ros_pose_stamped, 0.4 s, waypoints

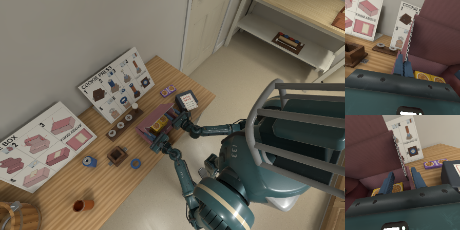R 504 -42 108, 99 1 -12, 1 -100 -5, 46. L 495 149 106, 99 11 -12, 11 -99 5, 2. Base. Camera 191 313 1002, 28 -35 -89, -72 -69 5
right_pose: {position: {x: 0.5035, y: -0.0423, z: 0.1075}, orientation: {x: -0.749, y: 0.014, z: -0.662, w: 0.021}}
right_gripper: {position: 0.0456}
left_pose: {position: {x: 0.4950, y: 0.1487, z: 0.1056}, orientation: {x: -0.745, y: -0.059, z: -0.665, w: 0.019}}
left_gripper: {position: 0.0019}
base: {forward: 0.0000, left: 0.0000, turn_left: 0.000}

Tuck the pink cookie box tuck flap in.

right_pose: {position: {x: 0.4864, y: -0.0426, z: 0.1098}, orientation: {x: -0.750, y: 0.014, z: -0.661, w: 0.020}}
left_pose: {position: {x: 0.4954, y: 0.1474, z: 0.1007}, orientation: {x: -0.749, y: -0.046, z: -0.661, w: 0.018}}
left_gripper: {position: 0.0002}
